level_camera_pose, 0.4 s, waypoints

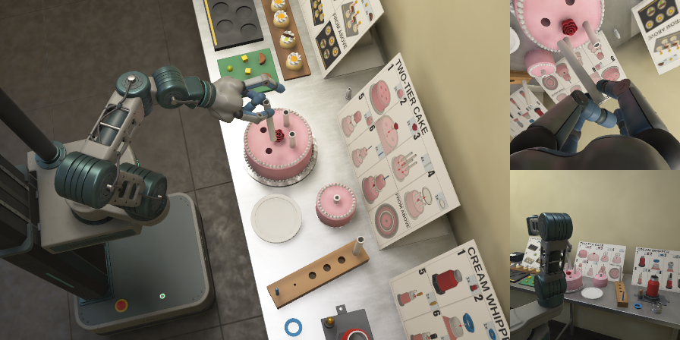R -60 1191 673, 76 64 14, 56 -75 35, 14, tips 0 28 121, 16 0 161, 0 62 157, -16 0 161. Base. Camera 2286, -6 92 39, 100 7 0
R485798418576564514556425535014t500500500i500500500m500500500r500500500 B500500500

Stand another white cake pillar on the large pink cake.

R477806432575564518553426542014i490500496r510500495
